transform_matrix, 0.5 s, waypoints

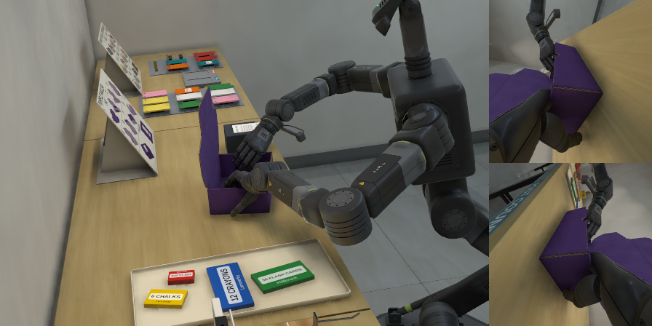R 553 -135 825, 62 14 -77, -1 99 17, 9, tips 12 32 125, 20 56 124, 4 57 125, -13 59 122, -27 64 109. L 549 106 824, 63 -10 -77, -6 98 -17, 47, tips 15 -17 125, 21 -79 126, 4 -80 125, -13 -79 123, -29 -82 111. Base. Camera 258 1755 1643, 14 -91 -38, -99 -12 -8
right matrix: -0.781 -0.014 0.624 0.553 0.093 0.986 0.139 -0.135 -0.617 0.166 -0.769 0.825; gripper: 0.009; thumb: 0.012 0.032 0.125; index: 0.020 0.056 0.124; middle: 0.004 0.057 0.125; ring: -0.013 0.059 0.122; little: -0.027 0.064 0.109
left matrix: -0.776 -0.056 0.628 0.549 -0.151 0.983 -0.100 0.106 -0.612 -0.172 -0.772 0.824; gripper: 0.047; thumb: 0.015 -0.017 0.125; index: 0.021 -0.079 0.126; middle: 0.004 -0.080 0.125; ring: -0.013 -0.079 0.123; little: -0.029 -0.082 0.111
base: 0.000 0.000 0.000

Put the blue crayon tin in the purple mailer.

right matrix: -0.861 -0.006 0.509 0.556 0.083 0.985 0.153 -0.138 -0.502 0.174 -0.847 0.853; gripper: 0.046; thumb: 0.014 0.014 0.125; index: 0.020 0.082 0.125; middle: 0.004 0.076 0.126; ring: -0.012 0.080 0.122; little: -0.027 0.083 0.109
left matrix: -0.859 -0.051 0.510 0.550 -0.129 0.984 -0.120 0.108 -0.495 -0.169 -0.852 0.854; gripper: 0.062; thumb: 0.015 -0.008 0.125; index: 0.021 -0.086 0.126; middle: 0.004 -0.086 0.125; ring: -0.013 -0.087 0.122; little: -0.028 -0.088 0.110
